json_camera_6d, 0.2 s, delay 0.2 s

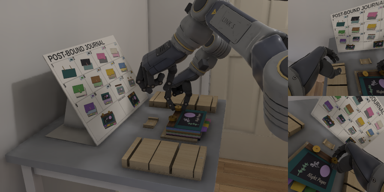R 117 35 935, 3 94 34, -95 -8 30, 17, tips 16 30 125, 24 63 125, 5 61 126, -10 43 56, -22 42 51. L 36 -24 713, 4 77 64, 100 -3 -3, 26, tips 15 -26 124, 24 -67 125, 6 -68 125, -10 -40 66, -21 -39 59. Base. Camera 414, -3 -94 -34
{"right": {"position": [0.117, 0.035, 0.935], "rotation": [-0.305, 0.332, -0.892, -0.952, -0.080, 0.296], "gripper": 0.017, "thumb": [0.016, 0.030, 0.125], "index": [0.024, 0.063, 0.125], "middle": [0.005, 0.061, 0.126], "ring": [-0.010, 0.043, 0.056], "little": [-0.022, 0.042, 0.051]}, "left": {"position": [0.036, -0.024, 0.713], "rotation": [0.001, -0.643, 0.766, 0.999, -0.029, -0.026], "gripper": 0.026, "thumb": [0.015, -0.026, 0.124], "index": [0.024, -0.067, 0.125], "middle": [0.006, -0.068, 0.125], "ring": [-0.010, -0.040, 0.066], "little": [-0.021, -0.039, 0.059]}, "base": [0.000, 0.000, 0.000]}

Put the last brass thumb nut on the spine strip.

{"right": {"position": [0.118, 0.035, 0.935], "rotation": [-0.680, 0.270, -0.682, -0.733, -0.216, 0.645], "gripper": 0.003, "thumb": [0.017, 0.044, 0.121], "index": [0.022, 0.056, 0.123], "middle": [0.006, 0.053, 0.122], "ring": [-0.010, 0.043, 0.055], "little": [-0.021, 0.042, 0.051]}, "left": {"position": [0.036, -0.025, 0.713], "rotation": [0.001, -0.644, 0.765, 0.999, -0.029, -0.026], "gripper": 0.026, "thumb": [0.015, -0.026, 0.124], "index": [0.024, -0.068, 0.125], "middle": [0.006, -0.068, 0.125], "ring": [-0.010, -0.040, 0.066], "little": [-0.021, -0.039, 0.059]}, "base": [0.000, 0.000, 0.000]}
